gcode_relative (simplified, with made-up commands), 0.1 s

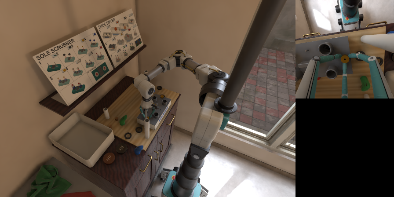R 394 -119 92, 1 -3 -100, 64 77 -2, 26, tips 0 -19 200, 18 11 200, -16 9 199. Base. Camera 44 551 1019, 33 -64 -69, -89 -46 0

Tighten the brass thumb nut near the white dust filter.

G91 G1 X0.5 Y-0.1 Z-0.3 A0.0 B0.0 C-0.7 S8.3
M100 (thumb) 0.0 3.0 -0.7
M100 (index) -3.8 -2.4 -1.7
M100 (middle) 3.5 -1.8 -1.2
